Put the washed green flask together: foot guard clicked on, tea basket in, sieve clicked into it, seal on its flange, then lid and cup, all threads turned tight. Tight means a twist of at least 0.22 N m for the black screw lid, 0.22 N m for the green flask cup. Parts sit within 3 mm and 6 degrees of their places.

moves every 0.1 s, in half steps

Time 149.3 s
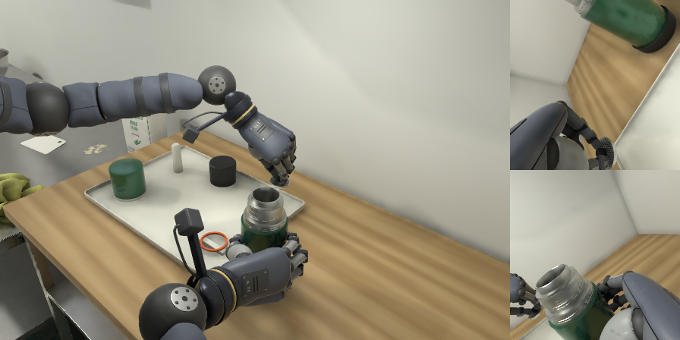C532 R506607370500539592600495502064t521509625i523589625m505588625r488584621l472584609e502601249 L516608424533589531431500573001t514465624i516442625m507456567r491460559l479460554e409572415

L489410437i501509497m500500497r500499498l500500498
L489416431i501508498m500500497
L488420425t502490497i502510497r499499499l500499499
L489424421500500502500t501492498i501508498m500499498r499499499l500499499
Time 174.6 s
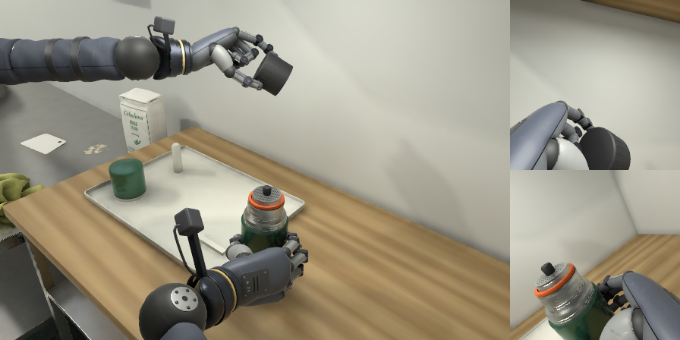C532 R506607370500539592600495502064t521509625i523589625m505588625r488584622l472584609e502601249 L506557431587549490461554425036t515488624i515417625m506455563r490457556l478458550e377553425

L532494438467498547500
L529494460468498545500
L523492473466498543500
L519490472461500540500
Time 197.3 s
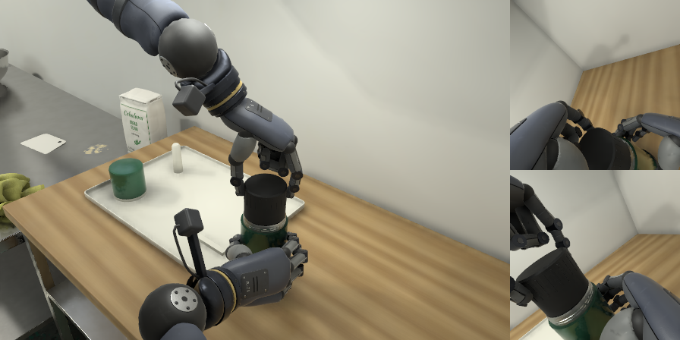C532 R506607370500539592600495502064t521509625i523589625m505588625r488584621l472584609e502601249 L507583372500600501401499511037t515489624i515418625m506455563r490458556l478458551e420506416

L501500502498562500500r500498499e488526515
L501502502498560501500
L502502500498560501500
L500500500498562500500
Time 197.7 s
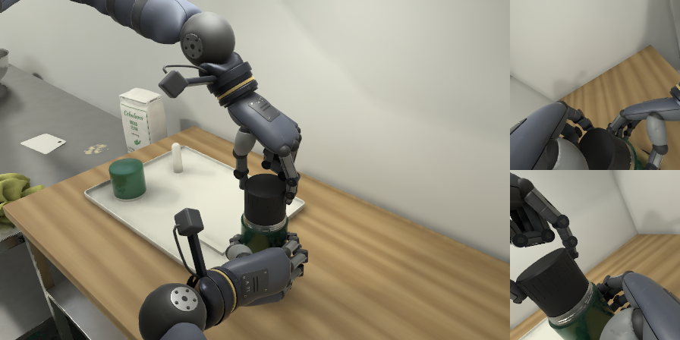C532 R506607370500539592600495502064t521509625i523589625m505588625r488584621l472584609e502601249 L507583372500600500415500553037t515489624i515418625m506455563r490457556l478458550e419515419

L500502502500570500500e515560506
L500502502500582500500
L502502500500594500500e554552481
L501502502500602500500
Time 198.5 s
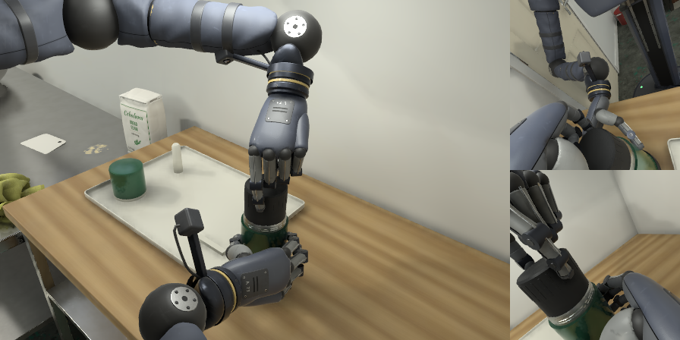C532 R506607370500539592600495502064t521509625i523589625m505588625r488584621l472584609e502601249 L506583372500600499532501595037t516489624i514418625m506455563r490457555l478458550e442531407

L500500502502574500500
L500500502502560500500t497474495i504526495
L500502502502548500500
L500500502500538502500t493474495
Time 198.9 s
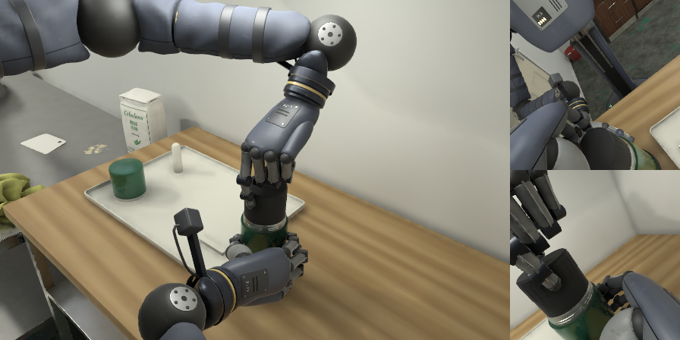C532 R506607370501539592600495501064t521509625i523589625m505588625r488584621l472584609e501601249 L507583372500600500570500571037t520489624i513419625m506455563r490457555l478458550e451531398

L500500502500526502500
Lt489475495
hold
Lt486475495
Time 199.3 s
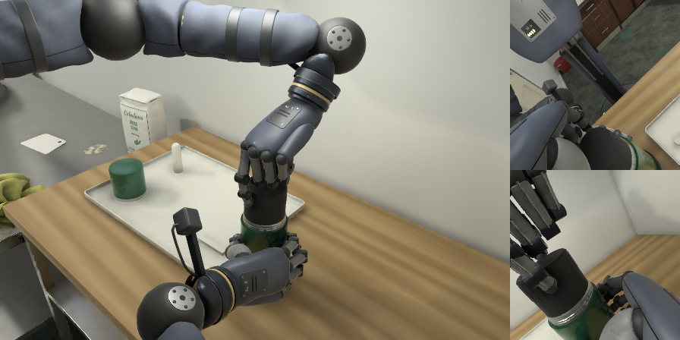C532 R506607370501539592600495500064t522509625i523588625m505588625r488583621l472584609e501602249 L507583372500600499577501564037t522489624i513419625m506455563r490457555l478458550e452532396

hold
Lt492487499i503514499
L500500502500506500500t501500500i500501500
Lt501501500i500499500
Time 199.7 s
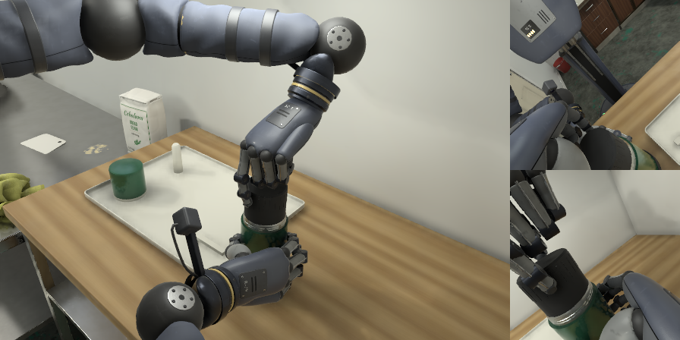C532 R506607370502539592600495500064t522509625i523588625m505588625r488583621l472584609e501602249 L507583372500600499578501563039t522490624i513418625m506455563r490457555l478458550e453532396

Lt500502500i500497500
Lt499503500i500497500
Lt498507500i501493500m500501503r500501502l500501501
L500490502t495514500i501486500m500501507r500504504l501502505e500484500
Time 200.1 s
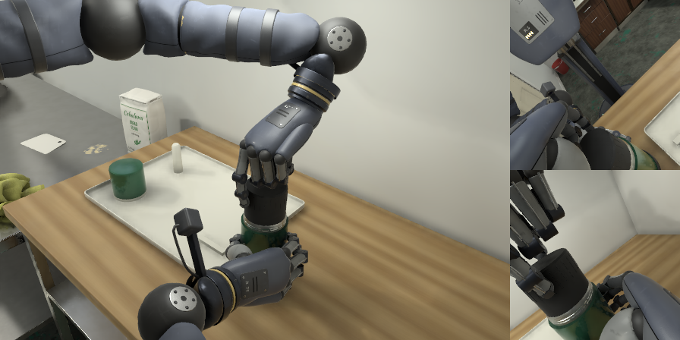C532 R506607370501539592600495501064t522509625i523588625m505588625r488583621l472584609e501601249 L506583372500600499578501562046t521495625i513412625m506456564r490457556l478459551e453532396

L500470502t495514500i502486500m500502507r500501505l500501504e500476500
L491454510500480500500t495509500m500501507r500501503l501502504
L475448525500446500500m500500505r500499505l500501504
L456460544500418500500l501501504e405478591
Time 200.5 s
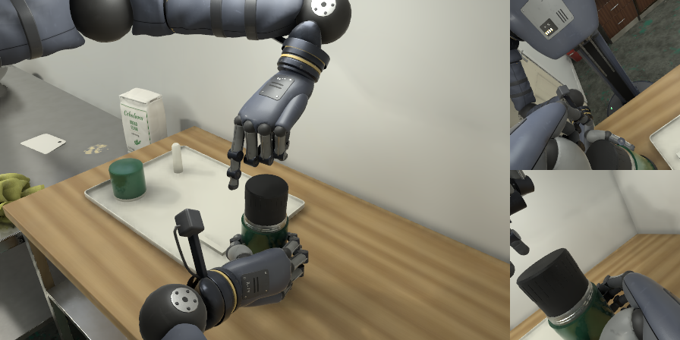C532 R506607369500539592600496502064t522509625i523588625m505588625r488583621l472584609e501601249 L503574375500600500560500580064t516507625i515399625m506457573r490459562l478461557e447527402

L440480557500406500500m500499502l500499503
L430500563498404500500t499500500r500500502l501500502
L430512563498404500500e342502580
L430520563498404501500e341500559
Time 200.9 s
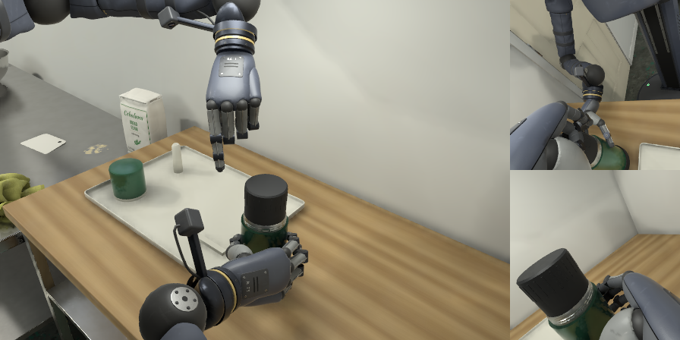C532 R506607370500539592600495502064t522509625i523588625m505588625r488583621l472584609e502601249 L489574388500600500494500600064t515507625i515400625m506456574r490459565l479461559e418525422

L432524563498404501500r500501501e341506540
L433528561500404500500e346508523
L433530561500404500500e348504507
L433530559500404500500
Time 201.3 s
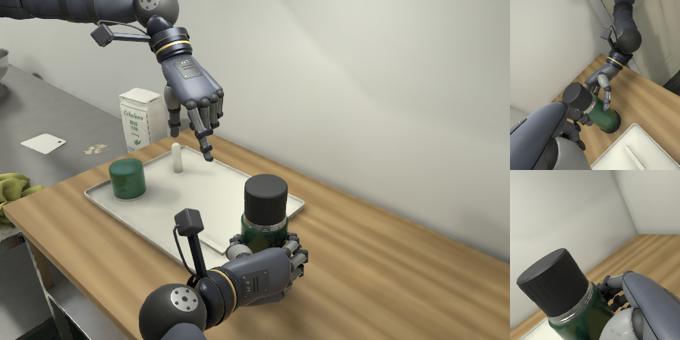C532 R506607369500539592600495502064t522509625i523588625m505588625r488583621l472584609e502601249 L474580402500600500430500571064t515507625i515400625m506456574r490460566l479461560e385526427

L433530559500406500500
L433532559498418500500
L433536561498440500500
L430538565500466502500
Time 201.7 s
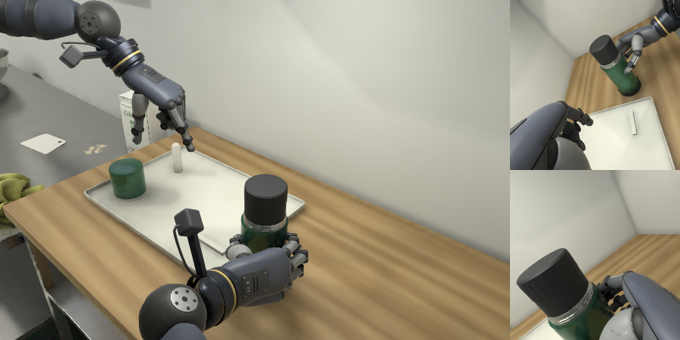C532 R506607369500539592600495502064t522509625i523588625m505588625r488583621l472584609e502601249 L459587414501600499403501526064t515507625i515400625m506456574r490460566l479461560e360530423

L430540565500486502500
L430542565
L430542565
L433540561
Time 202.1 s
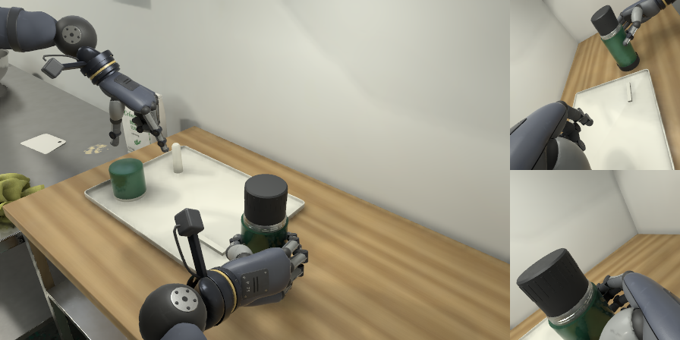C532 R506607370500539592600495502064t522509625i523588625m505588625r488583621l472584609e502601249 L444596428501600499403501523064t515507625i515400625m506456574r490460566l479461560e347534417

L439538555
L451532547
L464524536
L478514521
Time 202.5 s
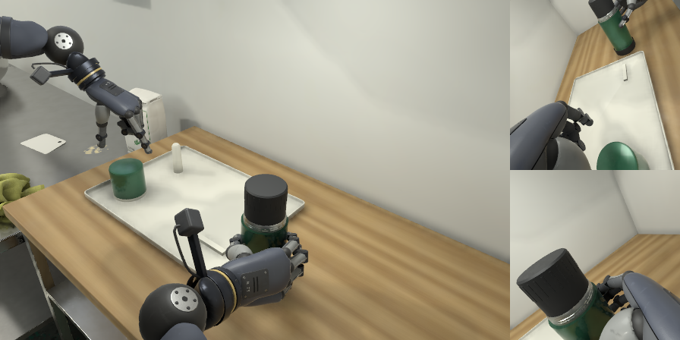C532 R506607370500539592600495502064t522509625i523588625m505588625r488583621l472584609e502601249 L434602437501600499403501523064t515507625i515400625m506456574r490460566l479461560e342535414

L492506508
L499502504
hold
hold
L502512500t500496500i500506500
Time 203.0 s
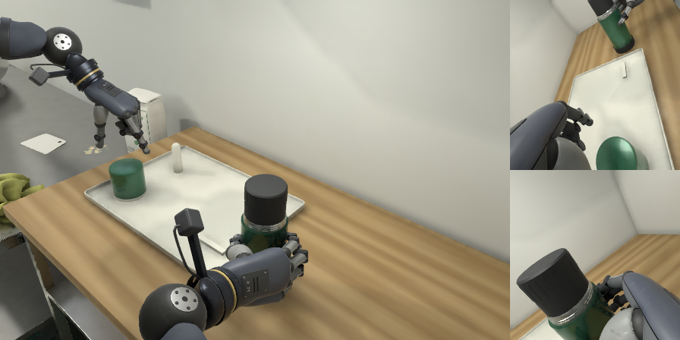C532 R506607370500539592600495502064t522509625i523588625m505588625r488583621l472584609e502601249 L433602438500600499403501523064t515507625i515400625m506456574r490460566l479461560e341535414

L502524500
L504536501i500505500
L504544501t500497500i500505500
L501546502t500496500i500505500
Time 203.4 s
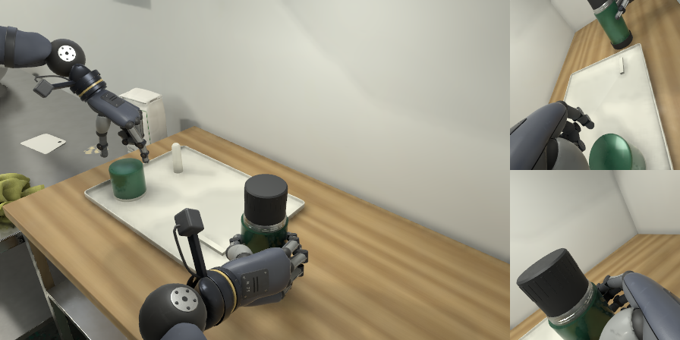C532 R506607370500539592600495502064t522509625i523588625m505588625r488583621l472584609e502601249 L434609438500600499403500523056t515503625i515407625m506456574r490460566l479461560e343535415

L500542502i500505500
L502532500t500497500i500505500
L502524500t500497500i500505500
L500512500t500497500i500505500
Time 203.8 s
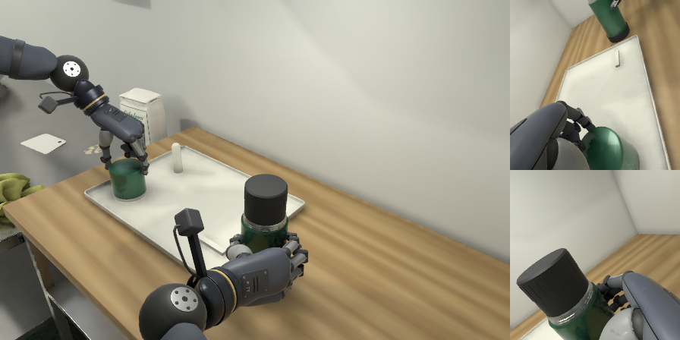C532 R506607370500539592600495502064t522509625i523588625m505588625r488583621l472584609e502601249 L434616438500600499403501523049t515499625i515412625m506456574r490460566l479461560e346536416

L500504500t500497500i500501500
Rt498553483i498470496r501493500 Lt500494500i500508500r500500499l500500499
Lt500486500i501516499m500500497r500500497l500500498
L503498503t501478500i502523498l501500497
L510486511500494500500m500500497r500500497
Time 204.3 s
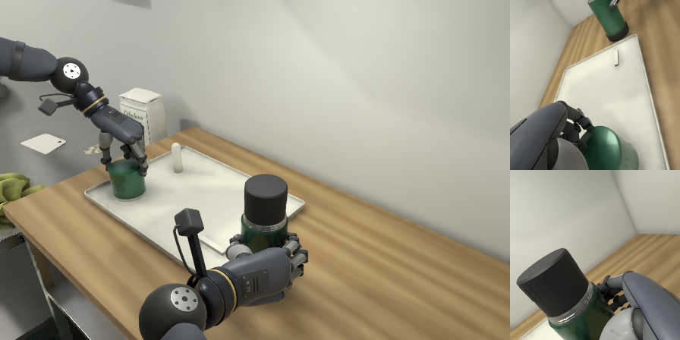C532 R506607370500539592600495502064t521509625i523589625m505588625r488584621l472584609e502601249 L433616438500600499403500523046t515497625i515416625m506456572r490460564l479461558e346536416

L520472519500486500500t501476499i502523497m500500497r500500497l501499497
L542458523500472500500m500500497r500500497
L563448522500460500500m500500497r500500497l500500498
L578438509500454500500m500500497r500500497l500500498
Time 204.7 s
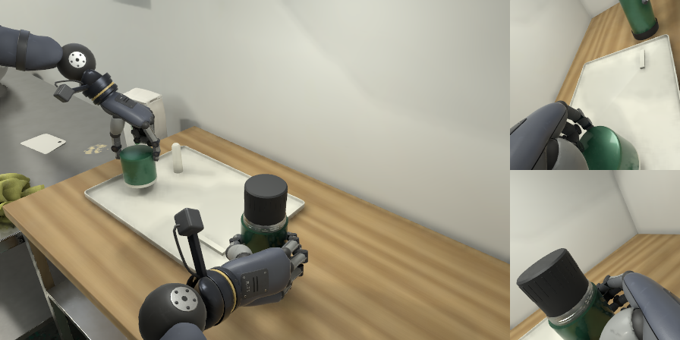C532 R506607370500539592600495502064t521509625i523589625m505588625r488584621l472584609e502601249 L442608443501600499400501504045t515496625i515416625m506456568r490460560l479460555e348535418

L582436492500450500500
L584434476500448500500m500500497r500499498l500499498
L581436467500448500500
L578436460500448500500
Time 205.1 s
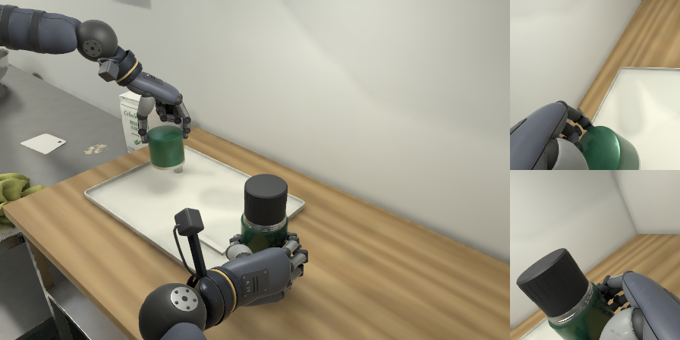C532 R506607370500539592600496502064t521509625i523589625m505588625r488584621l472584609e502601249 L459594438500600500405500468045t515496625i515416625m506456565r490459558l479460552e357533422

L577438456500446500500m500499498r499499498l500499499e576476525
L576440451500446500500e593466524
L575442447500448500500
L572444444500448500500r500498499l500499499
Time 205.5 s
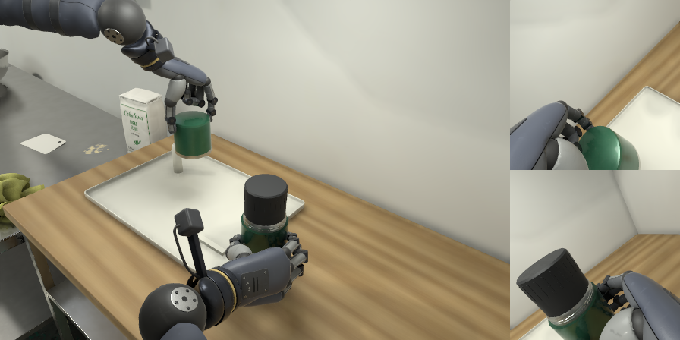C532 R506607370500539592600495502064t521509625i523589625m505588625r488584621l472584609e502602249 L472583429500600500421500438046t515496625i515416625m506455563r490458556l478459551e376527427

L571444440500448500500
L570448437500448500500
L569450433500448500500e633456478
L567452430500448500500e633452464
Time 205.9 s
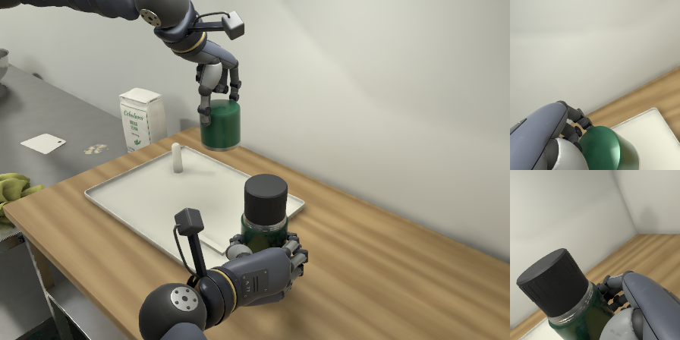C532 R506607370500539592600496502064t521509625i523589625m505588625r488584621l472584609e502601249 L489570414501600501454501411046t515496625i515416625m506455563r490457556l478458551e403519425

L564454426500450502500
L559460420500450502500e623456438
L557464415500450500500e613438421
L552472410500448500500e603428404
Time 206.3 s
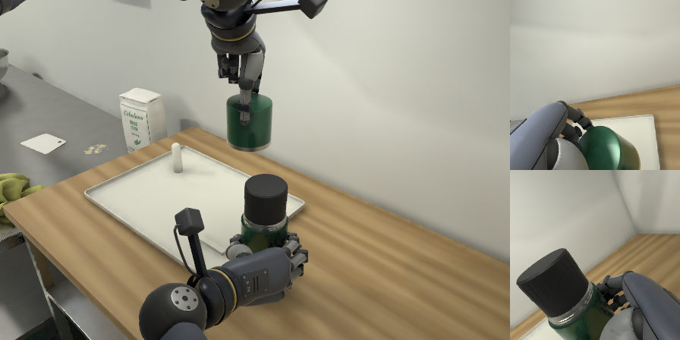C532 R506607370500539592600496502064t521509625i523589625m505588625r488584621l472584609e502601249 L502561397500600501490501401046t515496625i515416625m506455563r490457556l478458551e429508412

L543482406500450500500e591434395
L529498410500454500500e572450403
L512512420500458500500e556466417
L499520440498468500500e537486445
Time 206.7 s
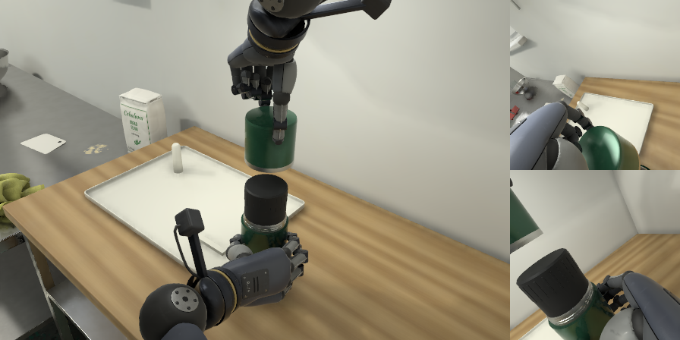C532 R506607370500539592600496502064t521509625i523588625m505588625r488584621l472584609e502601249 L508559377500600501525501403046t515496625i515416625m506455563r490457556l478458551e445497391

L493522461498478500500e521494466
L494516482500488500500e508496484
L499506496500496500500
hold
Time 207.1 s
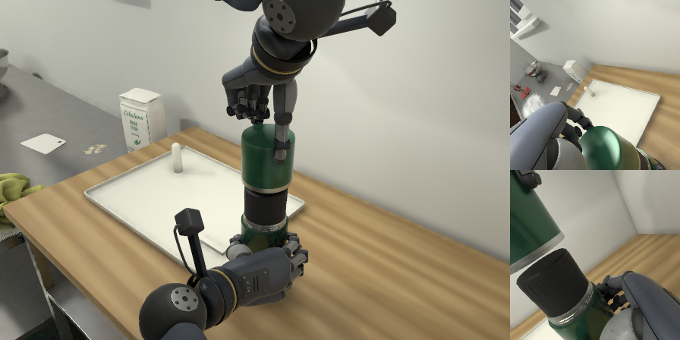C532 R506607370500539592600496502064t521509625i523589625m505588625r488584621l472584609e502601249 L506562372500600501535501406046t515496625i515416625m506455563r490457556l478458551e448496386

hold
hold
L501516504498500501500
L501534504
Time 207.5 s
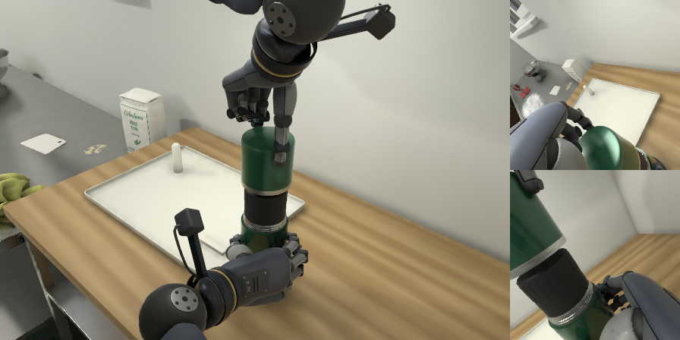C532 R506607369500539592600496502064t521509625i523589625m505588625r488584621l472584609e502601249 L506565372500600500535500406046t515496625i515416625m506455563r490457556l478458551e449497387

L501542504
L501540502
L501536502
L500536500
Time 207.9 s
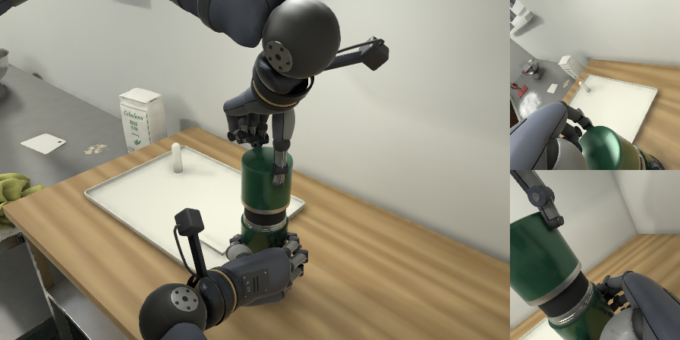C532 R506607370500539592600496502064t521509625i523589625m505588625r488584621l472584609e502601249 L506573373500600500535500406046t515496625i515416625m506455563r490457556l478458551e450501388

L500534500
L502532500
L501526502
L501518502
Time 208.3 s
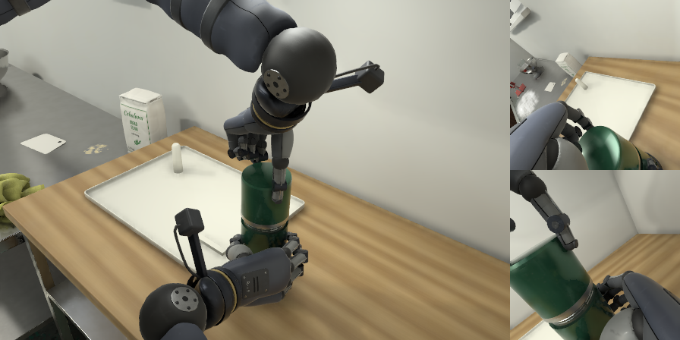C532 R506607370500539592600496502064t521509625i523589625m505588625r488584621l472584609e502601249 L506579373500600500535500406046t515496625i515416625m506455563r490457556l478458551e452505388

L500512500
L500508500e501498496
hold
hold
